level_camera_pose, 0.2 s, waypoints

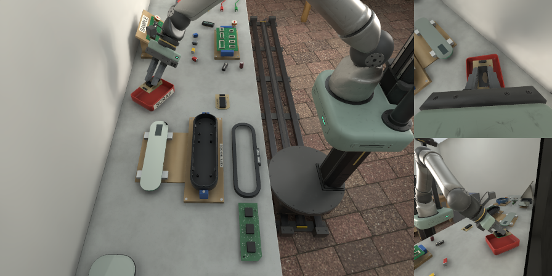R -188 635 713, -45 70 -55, -77 0 63, 21. Camera 709, 0 81 59, 100 0 0
R453659428455570445423500563021

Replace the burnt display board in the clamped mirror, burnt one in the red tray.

R453666428455570445422500563015
